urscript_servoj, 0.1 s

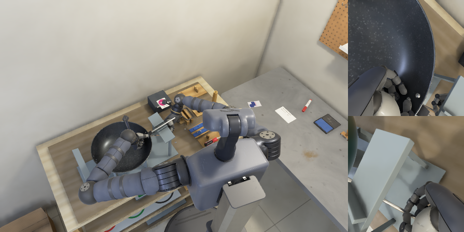R joints 63 3 -78 46 106 -80 26, 481 80 94, -88 26 -39, 47 50 -73, 0, tips 17 42 105, 19 56 107, 7 45 63, -11 43 56, -22 42 51. L joints 32 70 -45 124 67 -61 132, 461 211 166, 20 -83 -52, -33 -55 77, 4, tips 18 -34 106, 18 -61 108, 6 -44 74, -10 -40 65, -22 -40 58. Torso joints 729. Base. Camera -417 386 1478, 58 -22 -78, -33 -94 2
servoj([1.1070, 0.0604, -1.3530, 0.8061, 1.8421, -1.3984, 0.4594]) # right
rq_move(255) # right
set_thumb([0.017, 0.042, 0.105]) # right
set_index([0.019, 0.056, 0.107]) # right
set_middle([0.007, 0.045, 0.063]) # right
set_ring([-0.011, 0.043, 0.056]) # right
set_little([-0.022, 0.042, 0.051]) # right
servoj([0.5521, 1.2153, -0.7897, 2.1657, 1.1734, -1.0669, 2.3113]) # left
rq_move(246) # left
set_thumb([0.018, -0.034, 0.106]) # left
set_index([0.018, -0.061, 0.108]) # left
set_middle([0.006, -0.044, 0.074]) # left
set_ring([-0.010, -0.040, 0.065]) # left
set_little([-0.022, -0.040, 0.058]) # left
set_torso([0.729])
set_base([0.000, 0.000, 0.0000])

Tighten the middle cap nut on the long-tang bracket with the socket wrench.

set_thumb([0.022, 0.064, 0.090]) # right
set_index([0.028, 0.026, 0.075]) # right
set_ring([-0.010, 0.043, 0.056]) # right
servoj([0.5507, 1.2174, -0.7892, 2.1666, 1.1742, -1.0651, 2.3106]) # left
set_index([0.019, -0.060, 0.107]) # left
set_ring([-0.010, -0.041, 0.065]) # left
set_base([0.000, 0.000, 0.0002])
